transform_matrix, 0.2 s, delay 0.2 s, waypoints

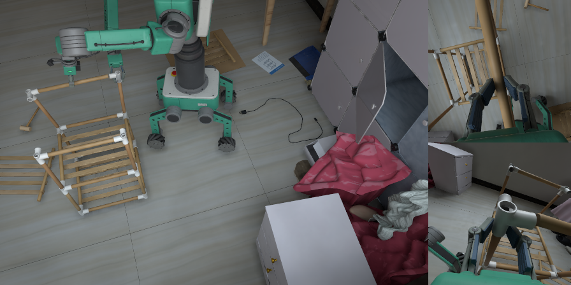R 344 182 109, -28 90 -34, 94 33 11, 24. L 551 257 154, 21 8 -97, 34 -94 0, 19. Base. Camera -205 1423 1449, 3 -55 -83, -100 -6 0
right matrix: -0.210 0.938 -0.277 0.344 0.291 0.331 0.898 0.182 0.933 0.108 -0.342 0.109; gripper: 0.024
left matrix: 0.917 0.337 0.214 0.551 0.328 -0.942 0.075 0.257 0.227 0.001 -0.974 0.154; gripper: 0.019
base: 0.000 0.000 0.000

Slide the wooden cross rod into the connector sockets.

right matrix: -0.211 0.936 -0.281 0.341 0.287 0.335 0.897 0.182 0.934 0.109 -0.340 0.110; gripper: 0.000
left matrix: 0.914 0.337 0.227 0.551 0.328 -0.942 0.079 0.257 0.240 0.002 -0.971 0.151; gripper: 0.000
